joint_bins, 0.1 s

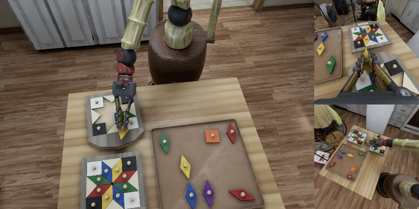R joints 24 2 32 103 105 20 58, 686 -195 107, 77 1 -63, 1 -100 0, 13. Torso joints 64. Base. Camera 1160 16 1025, -54 -7 -84, -11 99 -1

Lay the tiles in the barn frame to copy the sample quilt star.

133 132 122 132 118 127 137 0 128 128 128 128
